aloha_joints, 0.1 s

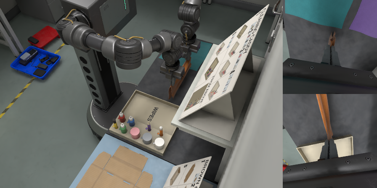R joints 103 11 -112 98 -69 10 -98, 512 -93 141, 0 0 -100, 100 8 0, 2. L joints 103 13 -111 103 -70 8 93, 497 102 140, 0 0 -100, 100 8 0, 2. Torso joints 743. Base. Camera 947 -884 1253, -38 47 -80, 83 54 -8
[1.789, 0.236, -1.934, 1.791, -1.218, 0.144, 1.624, 0.02, 1.796, 0.199, -1.951, 1.718, -1.204, 0.167, -1.717, 0.02, 0.743, 0.000, 0.000, 0.000]

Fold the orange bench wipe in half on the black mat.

[1.776, 0.234, -1.938, 1.799, -1.215, 0.126, 1.633, 0.00, 1.782, 0.200, -1.956, 1.728, -1.201, 0.149, -1.708, 0.00, 0.743, 0.000, 0.000, 0.000]
